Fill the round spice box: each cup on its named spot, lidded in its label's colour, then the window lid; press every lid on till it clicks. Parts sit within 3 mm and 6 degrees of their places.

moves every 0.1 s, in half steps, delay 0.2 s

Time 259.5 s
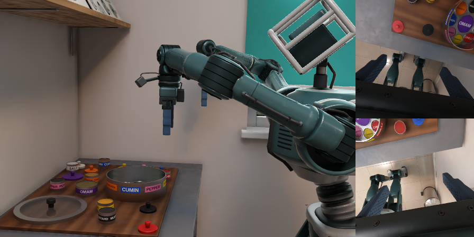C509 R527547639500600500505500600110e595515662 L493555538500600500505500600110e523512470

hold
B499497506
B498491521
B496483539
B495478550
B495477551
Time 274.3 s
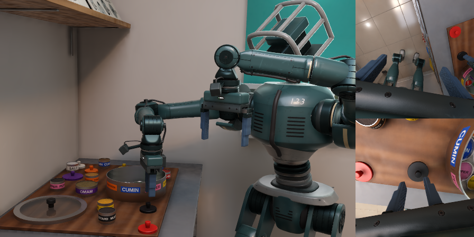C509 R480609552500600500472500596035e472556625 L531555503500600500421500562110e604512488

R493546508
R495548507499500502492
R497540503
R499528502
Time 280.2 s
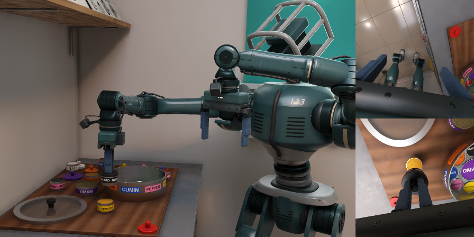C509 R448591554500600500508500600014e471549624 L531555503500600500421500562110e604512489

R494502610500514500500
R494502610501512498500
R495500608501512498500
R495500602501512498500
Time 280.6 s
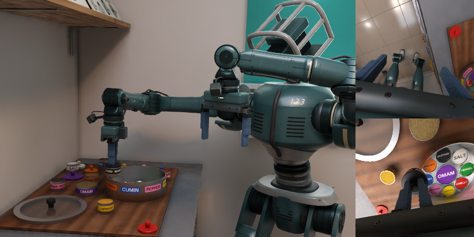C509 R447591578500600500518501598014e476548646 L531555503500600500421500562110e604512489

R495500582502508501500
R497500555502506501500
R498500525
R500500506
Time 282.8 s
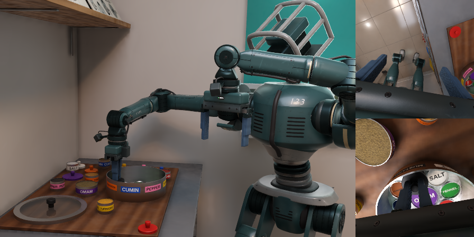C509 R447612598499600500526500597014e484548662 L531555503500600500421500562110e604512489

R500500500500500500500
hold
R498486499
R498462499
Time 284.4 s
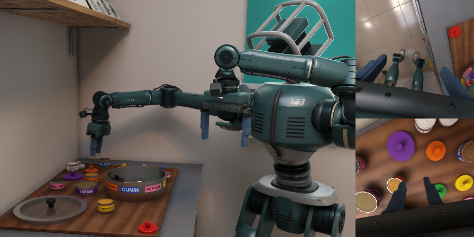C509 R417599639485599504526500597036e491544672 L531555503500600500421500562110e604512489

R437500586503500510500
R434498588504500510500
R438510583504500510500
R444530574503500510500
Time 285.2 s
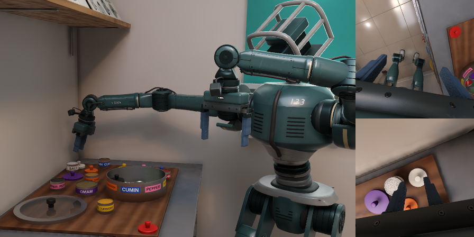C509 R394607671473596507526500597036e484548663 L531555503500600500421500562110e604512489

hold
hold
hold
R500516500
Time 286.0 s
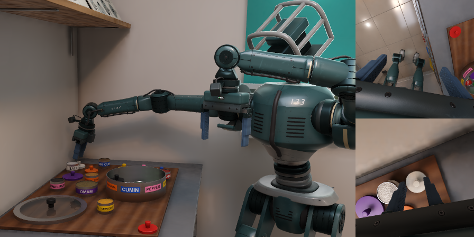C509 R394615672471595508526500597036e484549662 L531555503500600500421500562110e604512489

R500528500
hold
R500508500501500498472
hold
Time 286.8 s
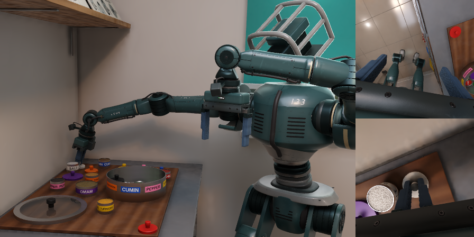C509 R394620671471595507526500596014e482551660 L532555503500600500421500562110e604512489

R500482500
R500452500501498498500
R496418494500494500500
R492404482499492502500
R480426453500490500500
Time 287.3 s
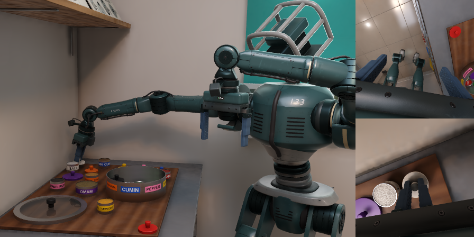C509 R394610671472596507524500597014e484548662 L531555503500600500421500562110e604512489

R470458430502490501500
R470482430502492501500
R479494450500494500500
R490500477
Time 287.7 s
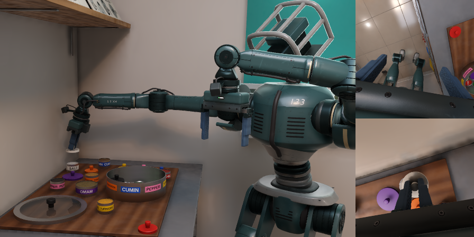C509 R389600659471596505517500599014e480548656 L531555503500600500421500562110e604512489

hold
R498500499
hold
hold
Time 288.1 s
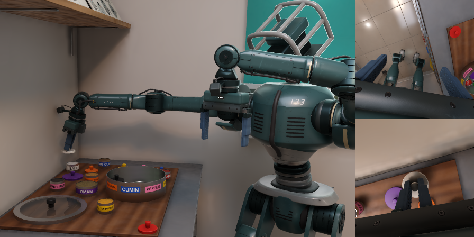C509 R388600656471596505516500599014e479549653 L531555503500600500421500562110e604512489

R508512501501500507500
R516526498503500514500
R524534499501500518500
R526536495500500517500
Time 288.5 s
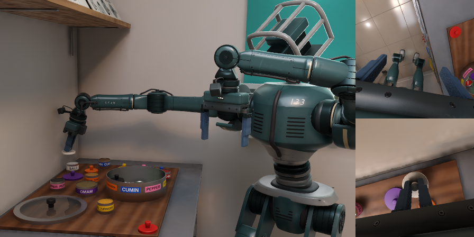C509 R389602656466594506516499599014e482548660 L531555503500600500421500562110e604512489

R519532497500498511500
R510526497
R503522499
R498518499
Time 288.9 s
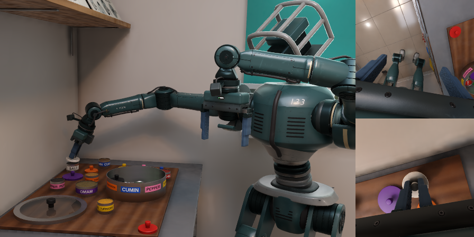C509 R393609655458590507516500599014e488546668 L531555503500600500421500562110e604512489

R496510500
R493504501501500498500
R488508504498500484500
R488514502496500472500
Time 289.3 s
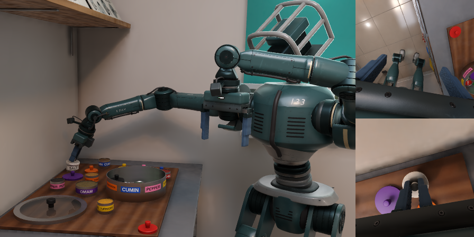C509 R392611655459591507516499599014e487546667 L532555503500600500421500562110e604512489

R494518498498500480500
R498518499
R496526498
R494534498501500498500
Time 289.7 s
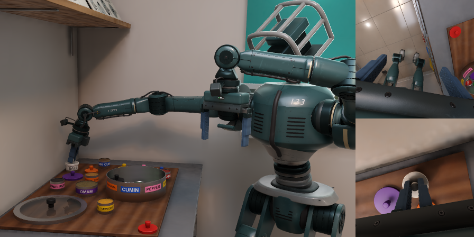C509 R391612656470595505516500599014e481550658 L532555503500600500421500562110e604512489

R494534498
hold
hold
R498514499
R500492500
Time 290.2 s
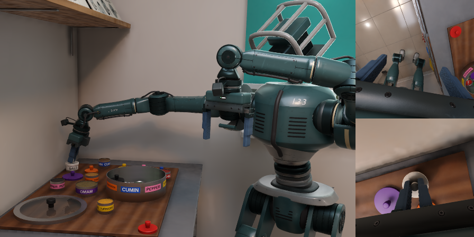C509 R391612656470595504516501599014e481551657 L532555503499600500421500562110e604512489

R500458500501500498500
R503424499500504500500
R514404493499508502500
R525406482501512503500
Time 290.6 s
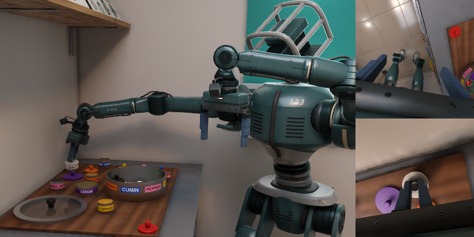C509 R391607656471596505516500599014e482549659 L531555503500600500421500562110e604512489

R549436466500514500500
R574470446500514500500
R588492439500514500500
R591502436498514499500
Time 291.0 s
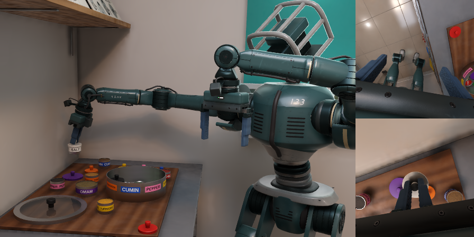C509 R399590650471595508525500597014e488545668 L531555503500600500421500562110e604512489

R590504433498514499500e527496530
R589504435499514497500
R589502435499514497500
R592502434498514499500
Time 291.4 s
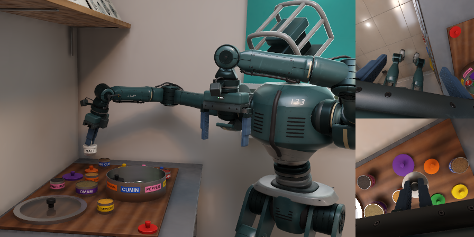C509 R419590636471595511535500594014e494543675 L531555503500600500421500562110e604512489

R590502433498512499500
R590502433499514497500
R589504435499514497500
R584502437498512499500
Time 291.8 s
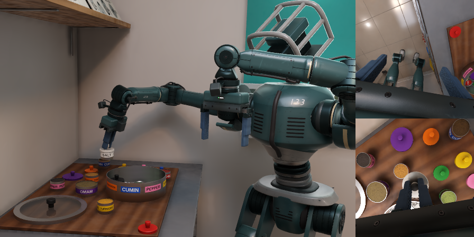C509 R438590622473595514545500590014e494542675 L531555503500600500421500562110e604512489

R567502452498510499500
R546502467499508497500
R522502483
hold
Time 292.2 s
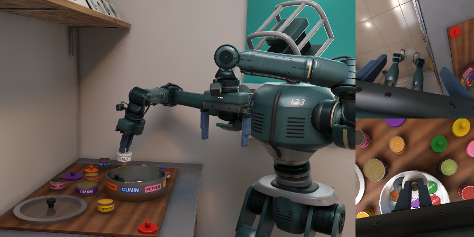C509 R454590610474595516552500585014e491543672 L531555503500600500421500562110e604512489

hold
hold
R491518505
R483538510
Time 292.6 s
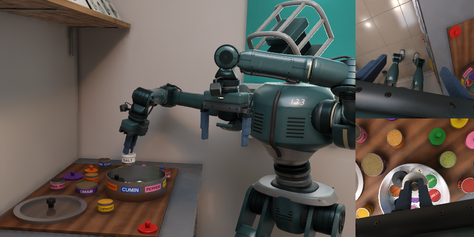C509 R455590609475596516553500585014e490544671 L531555503500600500421500562110e604512489

R487556510
R493566506
R498562504
R501552503
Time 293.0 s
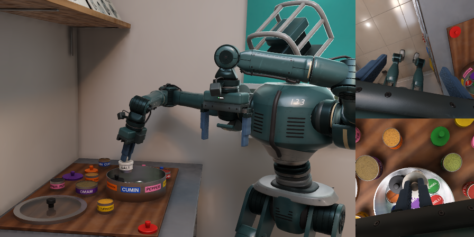C509 R453601611475595516553499585014e491543672 L531555503500600500421500562110e604512489

R501536503
R502524501
R501518498
R497514497
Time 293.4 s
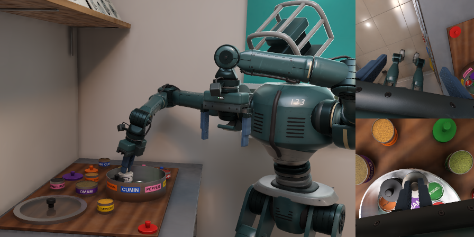C509 R453610611475595516553500585014e491543671 L531555503500600500421500562110e604512489

hold
R498504499
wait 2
R498504499498498499510
hold
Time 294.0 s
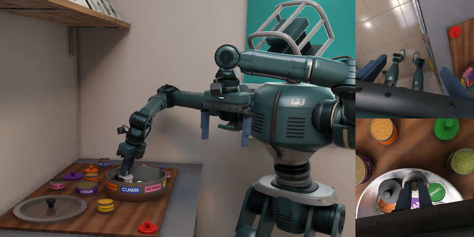C509 R452612611475595517553499585014e490544671 L532555503500600500421500562110e604512489

hold
hold
R501494503
R501476503
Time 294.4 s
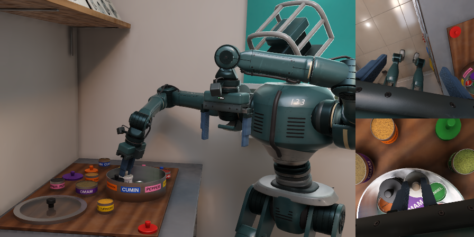C509 R452612610475596516553500585024e490544671 L531555503500600500421500562110e604512489

R499452502e503504508
R500436500
R498438499
R499454502502502501500
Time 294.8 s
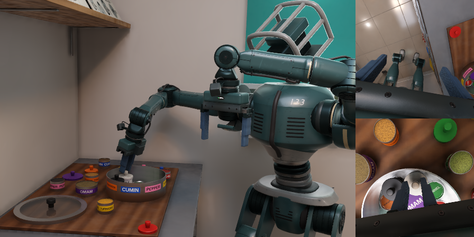C509 R452605611475596515553500585024e491544672 L531555503500600500421500562110e604512489

R499472502
R500490500500500500500
hold
hold
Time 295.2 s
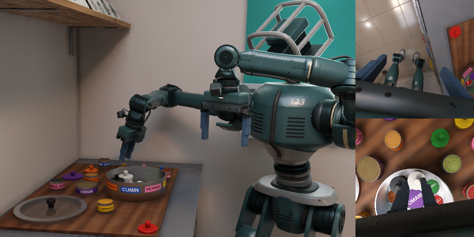C509 R452596611475595516553500585024e491544672 L531555503500600500421500562110e604512489

hold
B501501499
B502502498
B504503496
B505504495
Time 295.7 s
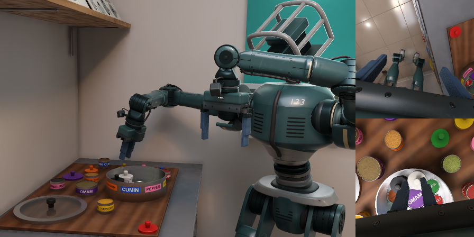C509 R452596611475596516553500585024e492544672 L531555503500600500421500562110e603512488

B505504494
B506505494
B507506493
B508506492
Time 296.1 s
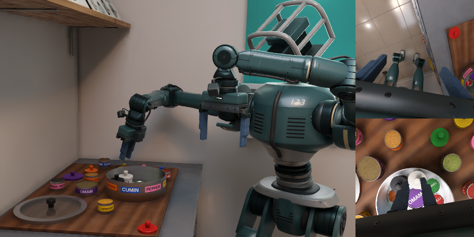C509 R453596610475596516555500584024e493544671 L530555501500600500422500563110e602512485

B508506492
B508506492
B508507492
B507507492
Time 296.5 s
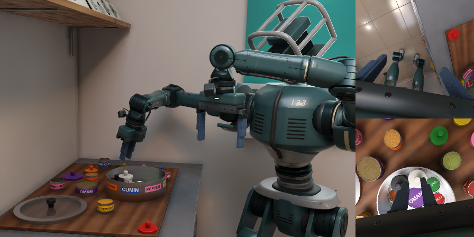C509 R453596609476596517556500583024e495544669 L528555498500600500424500565110e599512481

B507506492
B507505493
B506505494
B505504495
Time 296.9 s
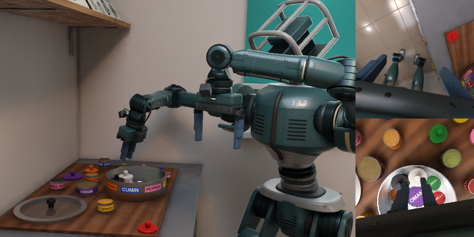C509 R454596609476596517558500581024e497544667 L526555496500600500425500567110e596512477

B504503496
B503502497
B501501498
hold
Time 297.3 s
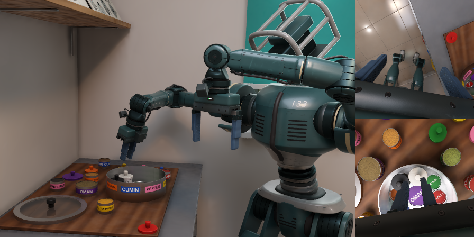C509 R454596608476596518560500580024e498544666 L524555494500600500426500568110e595512474

B500501499
B501501499
B502501498
B503502498
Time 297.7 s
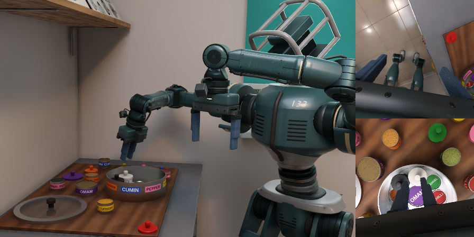C509 R454596609476596518560500580024e498544667 L524555494500600500427500568110e595512474

B503503497
B503503496
B504503496
B505504495
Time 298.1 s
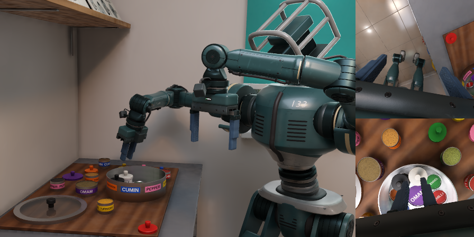C509 R454596608476596518561500580024e499544666 L523555493500600500427500569110e593512472

B505504495
B506505494
B506505494
B507505493
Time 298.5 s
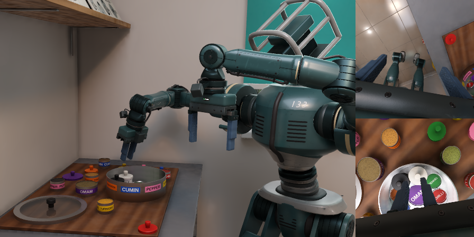C509 R454596608477596518562500579024e500544664 L522555492500600500428500570110e592512470

B507506493
B507506492
B507506492
B508506492
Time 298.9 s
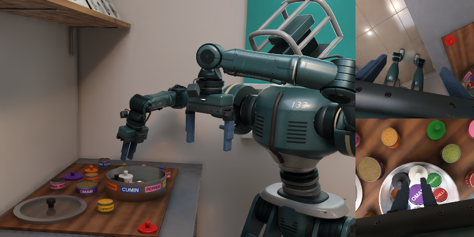C509 R455596607477596519563500577024e502544663 L519555490500600500430500571110e589512466

B508507492
B508507491
B508507491
B508507491
